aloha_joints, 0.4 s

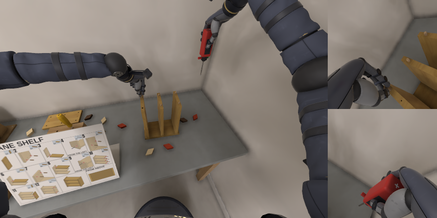R joints 101 28 -65 59 72 -85 15, 702 -198 483, 0 0 -100, 97 25 0, 34, tips 25 29 122, 23 79 125, 4 78 125, -12 65 120, -27 73 109. L joints 110 38 -110 104 72 -57 59, 587 115 296, 0 1 -100, -97 26 0, 0, tips 15 -38 124, 24 -53 126, 6 -53 125, -10 -40 64, -21 -39 58. Torso joints 778. Base. Head 0 47. Camera 131 0 669, 68 0 -73, 0 -100 0
[1.917, 0.670, -1.920, 1.816, 1.249, -0.989, 1.030, 0.00, 0.015, -0.038, 0.124, 0.024, -0.053, 0.126, 0.006, -0.053, 0.125, -0.010, -0.040, 0.064, -0.021, -0.039, 0.058, 1.757, 0.483, -1.134, 1.030, 1.261, -1.477, 0.260, 0.36, 0.025, 0.029, 0.122, 0.023, 0.079, 0.125, 0.004, 0.078, 0.125, -0.012, 0.065, 0.120, -0.027, 0.073, 0.109, 0.778, 0.000, 0.000, 0.000, 0.000, 0.821]

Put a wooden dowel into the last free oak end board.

[1.911, 0.670, -1.922, 1.818, 1.240, -0.986, 1.037, 0.00, 0.015, -0.039, 0.124, 0.024, -0.051, 0.126, 0.006, -0.052, 0.125, -0.010, -0.040, 0.064, -0.021, -0.039, 0.058, 1.759, 0.484, -1.134, 1.032, 1.262, -1.478, 0.261, 0.20, 0.026, 0.075, 0.094, 0.020, 0.042, 0.114, 0.005, 0.066, 0.122, -0.012, 0.065, 0.120, -0.027, 0.073, 0.109, 0.779, 0.000, 0.000, 0.000, -0.001, 0.821]
